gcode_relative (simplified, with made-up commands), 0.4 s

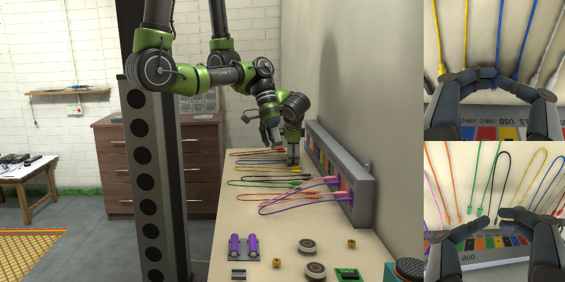R 295 -72 919, 8 21 -97, -37 91 17, 13, tips 0 -16 130, 12 14 130, -12 14 131. L 361 103 805, 0 1 -100, -7 100 1, 2, tips 0 10 125, 12 -7 130, -12 -11 130. Base. Camera 321 -1067 1225, -21 94 -27, 98 20 -5

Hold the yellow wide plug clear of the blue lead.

T1 G91 G1 X0.0 Y0.0 Z0.0 A0.0 B0.0 C0.0 S13.0
T2 G91 G1 X0.8 Y-0.3 Z16.9 A0.0 B0.0 C0.0 S0.0
